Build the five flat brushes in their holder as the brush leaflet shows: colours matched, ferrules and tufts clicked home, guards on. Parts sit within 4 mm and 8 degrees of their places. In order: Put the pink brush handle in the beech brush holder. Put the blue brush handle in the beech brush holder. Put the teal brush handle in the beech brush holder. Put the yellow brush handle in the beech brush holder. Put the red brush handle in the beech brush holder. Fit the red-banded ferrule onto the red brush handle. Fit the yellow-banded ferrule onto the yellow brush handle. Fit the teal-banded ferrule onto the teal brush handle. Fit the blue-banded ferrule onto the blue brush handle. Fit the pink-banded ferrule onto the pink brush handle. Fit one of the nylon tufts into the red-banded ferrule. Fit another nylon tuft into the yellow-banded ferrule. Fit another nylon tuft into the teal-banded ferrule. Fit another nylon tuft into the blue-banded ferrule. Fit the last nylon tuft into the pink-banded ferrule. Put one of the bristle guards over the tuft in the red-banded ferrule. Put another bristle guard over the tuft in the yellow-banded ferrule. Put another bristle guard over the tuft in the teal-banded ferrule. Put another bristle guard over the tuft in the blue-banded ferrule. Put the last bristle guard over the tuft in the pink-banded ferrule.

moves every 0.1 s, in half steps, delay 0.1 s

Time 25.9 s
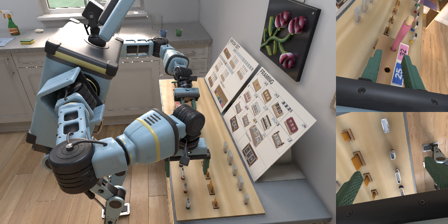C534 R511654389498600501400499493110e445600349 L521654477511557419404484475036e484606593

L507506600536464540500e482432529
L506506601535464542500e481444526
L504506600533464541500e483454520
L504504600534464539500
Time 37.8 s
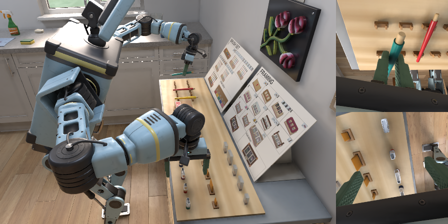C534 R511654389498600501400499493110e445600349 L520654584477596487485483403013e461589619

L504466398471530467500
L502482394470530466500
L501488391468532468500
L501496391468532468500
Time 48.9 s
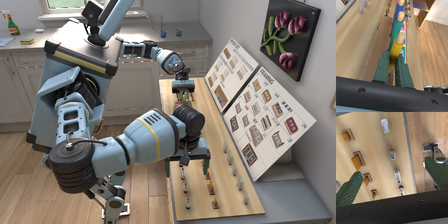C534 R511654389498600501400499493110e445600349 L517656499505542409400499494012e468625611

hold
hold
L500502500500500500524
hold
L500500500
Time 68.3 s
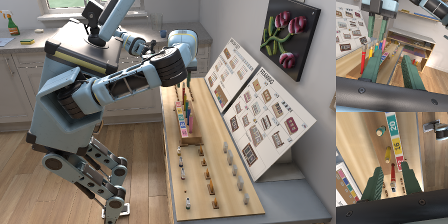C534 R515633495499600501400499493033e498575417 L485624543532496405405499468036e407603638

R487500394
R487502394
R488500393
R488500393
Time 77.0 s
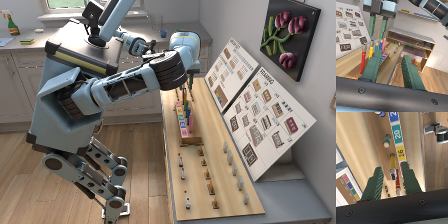C534 R518633490499600501400499492033e498576415 L485624543532496405405499468036e407604638

R496500392e474502400
R495500394e468504403
R495502394e463508407
R496500392
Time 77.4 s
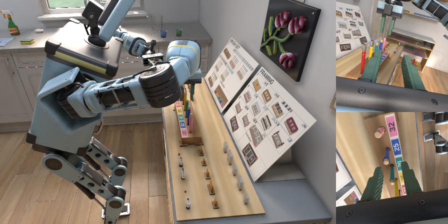C534 R516633466499600501400499493033e491577393 L485624543532496405405499468036e407604638

R496500392
R496500392
R496500395
R496502395e440518430
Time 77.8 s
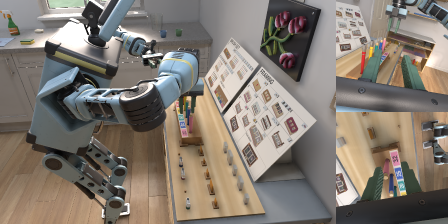C534 R515633442499600501400499493033e479582374 L485624543532496405405499468036e407604638

R495504394e437520435
R495506394e435526439
R497508394
R496512395
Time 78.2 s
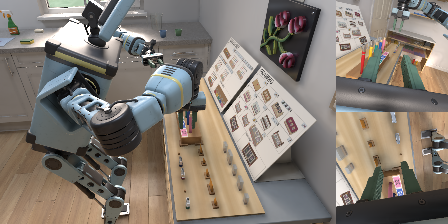C534 R514634418499600501400499492033e465588360 L485624543532496405405499468036e407604638

R496518395
R495524397
R495528397
R497538401
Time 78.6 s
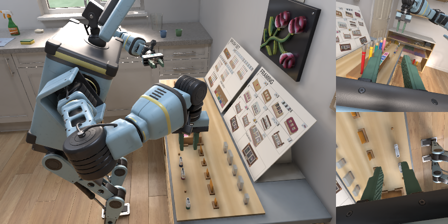C534 R513639395498600501400498493033e451596352 L485624543532496405405499468036e407604638

R496548407
R497560417
R498572430
R497576453
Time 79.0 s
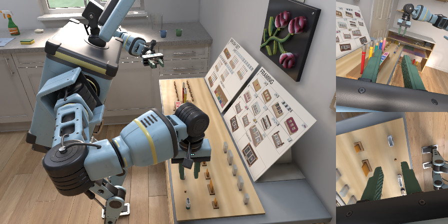C534 R512652376498600501400498493033e441602348 L485624543532496405405499468036e407604638

R498570473
R500552488
R499534497
R500518500
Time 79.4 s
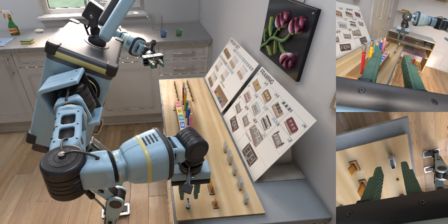C534 R511664372498600500400498493033e440604348 L485624543532496405405499468036e407604638

hold
hold
hold
R500510500
R500520500
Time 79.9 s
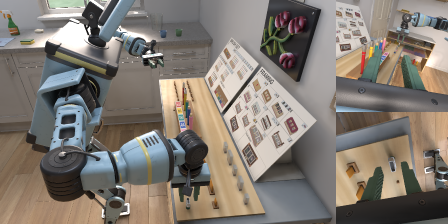C534 R511665372498600500400498493033e440604348 L485624543532496405405499468036e407604638

R500522500
R500516500
R500510500
R500506500
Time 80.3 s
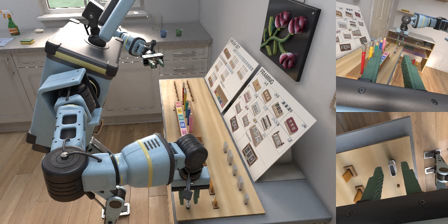C534 R511669372498600500400498493033e440605348 L485624543532496405405499468036e407604638

hold
hold
R500500500500500500467
hold
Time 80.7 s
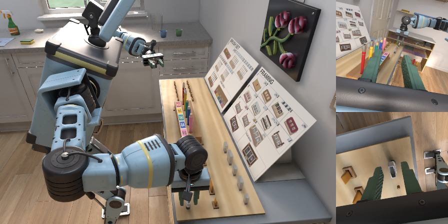C534 R511670372498600500400498493031e440605348 L485624543532496405405499468036e407604638

hold
hold
R500496500
R500476500
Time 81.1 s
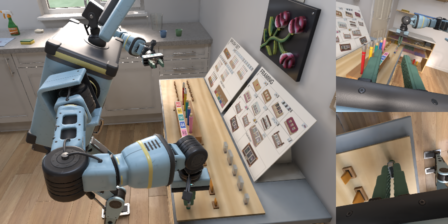C534 R511670372498600500400498493008e440605348 L485624543532496405405499468036e407604638

R499452502
R500426512
R501408524e511482502
R504410545e523476505
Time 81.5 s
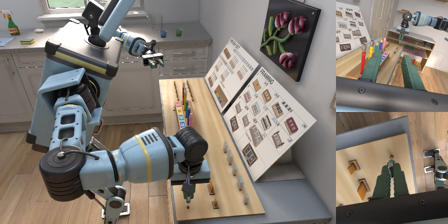C534 R511657374499600500400499493008e440603348 L485624543532496405405499468036e407603638

R504422567e534470510 Le500500500
R505438581e541470517
R506448590e549468520
R505460596
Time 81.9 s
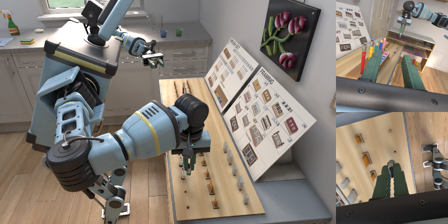C534 R513641390498600500400498493008e450596351 L485624543532496405405499468036e407604638

R506468601
R507478604
R507484604
R507488604e562464547
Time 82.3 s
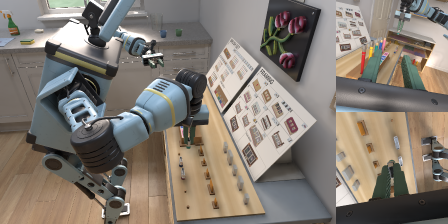C534 R514635412498600500400498493008e464589359 L485624543532496405405499468036e407604638

R505490603
R505492606
R505498606
R507500604e559474571
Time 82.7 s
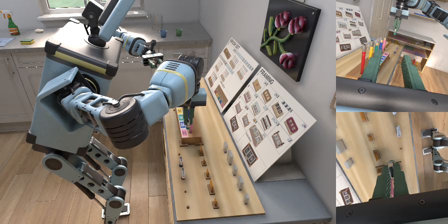C534 R516633436498600500400498493008e478582372 L485624543532496405405499468036e407604638

R507500604e555476576
R505500606e552478581
R505502606
R507502604
